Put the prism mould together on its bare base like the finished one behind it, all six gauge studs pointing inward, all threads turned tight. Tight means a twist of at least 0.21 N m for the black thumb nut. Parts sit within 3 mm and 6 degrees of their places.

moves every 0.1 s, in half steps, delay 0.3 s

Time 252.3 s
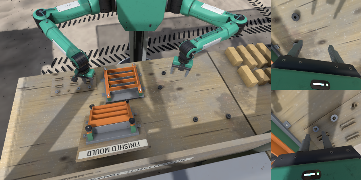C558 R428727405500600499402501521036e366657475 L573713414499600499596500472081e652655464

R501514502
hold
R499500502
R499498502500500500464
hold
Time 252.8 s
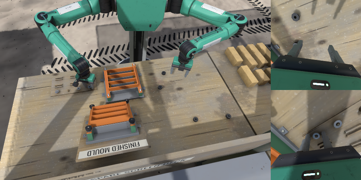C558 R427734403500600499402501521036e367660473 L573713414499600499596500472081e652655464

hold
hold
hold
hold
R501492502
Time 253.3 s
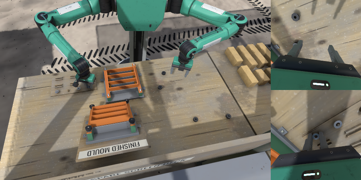C558 R427735403500600499402501521021e367660473 L573713414499600499596500472081e652655464

R501484502
R503472503
R509462507
R523456515500504500500
R541450522500508500500
R558446531500508500500
R570446539500510500500e517472478
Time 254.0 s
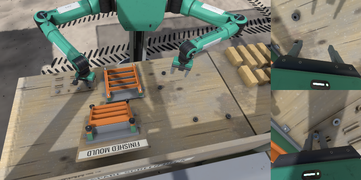C558 R428729404500600499402501521021e367658474 L573713414499600499596500472081e652655464

R579452543500512500500
R583464544500512500500
R584478547502512501500
R588488548502512499500
R588494548501514498500
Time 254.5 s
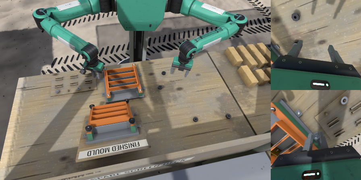C558 R444716413500600498405501530021e370652470 L573713414499600499596500472081e652655464

R588496548500514500500e548492449
R588496548500512500500e555490447
R590496549500512500500e566490444
R590494549501514498500e572492446
R590494549501514498500e573492448
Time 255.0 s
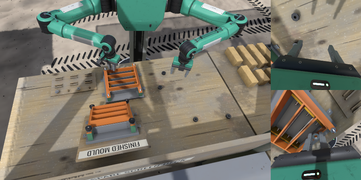C558 R468713426500600499409500542021e381650457 L573713414499600499596500472081e652655464

R584496547500512500500
R575496542500512500500
R554496530499510498500 L499498502
R532498519
R513498512501502498500
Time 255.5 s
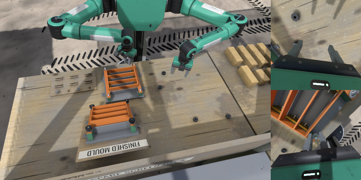C558 R493712439500600500415500553021e401647443 L573713414499600499596500472081e652655464

R503498505
R499498502500500500500
hold
hold
hold
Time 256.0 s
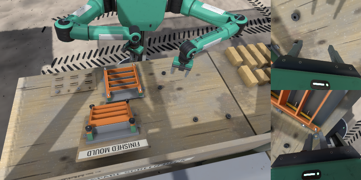C558 R502712444500600499418501557021e409647438 L574713414499600499596500472081e652655464

R496500501
R495500503
hold
hold
hold
R498502501
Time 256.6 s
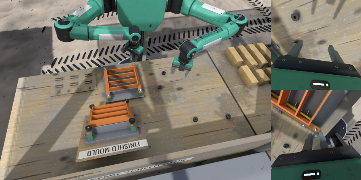C558 R502712444500600499418501557021e409647439 L574713414499600499596500472081e652655464

R498506501
R499514502
R499520502
R499522502
R498520501
R498516501
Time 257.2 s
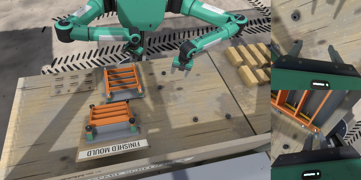C558 R502714444500600499418501557021e409648438 L574713414499600499596500472081e652655464

R498512501
R499512502
R499514504
R499516504
R499516502
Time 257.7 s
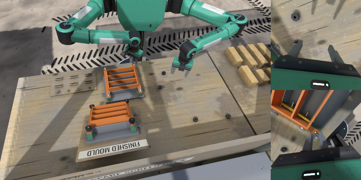C558 R501719444500600499418501557021e409651438 L574713414499600499596500472081e652655464

R498514501
R498512501
R499506502
hold
hold
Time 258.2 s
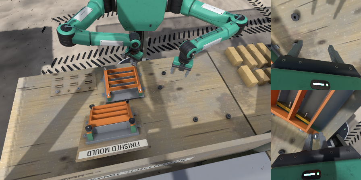C558 R502724444500600499418501557021e410654438 L574713414499600499596500472081e652655464

hold
R499500502500500500510
hold
hold
hold
hold
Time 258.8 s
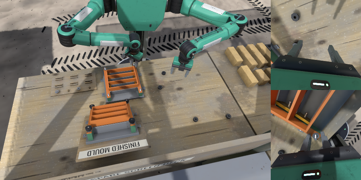C558 R502724444500600499418501557031e410654437 L573713414499600499596500472081e652655464

hold
R498490501
R498480501
R496464501500502500500e493472504
R488454499500506500513e487468509
R468460487500518500500
R446474476500534500500
R427486465500546500500
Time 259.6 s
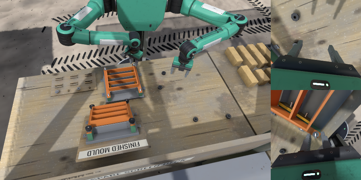C558 R501720443500600500418500557031e409651438 L574713414499600499596500472081e652655464

R412494458500552500500
R407498455500558500500
R408500457500558500500e430502555
R408500457500556500500e438498555
R409498455498556499500
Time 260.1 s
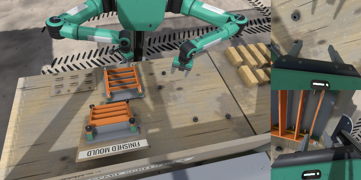C558 R485714435500600500442500582044e393648447 L574713414499600499596500472081e652655464

R409496455498558501500
R409498455499558502500
R409500455500558500500
R410504458500556500500
R410510458499554502500
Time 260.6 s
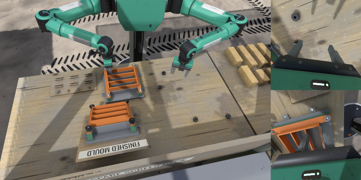C558 R460713422501600499494501600044e376649463 L573713414499600499596500472081e652655464

R413516456499554502500e483506524
R413522456500556500500e486504521
R414526459500554500500
R418526460498550501500
R425524464498548501500
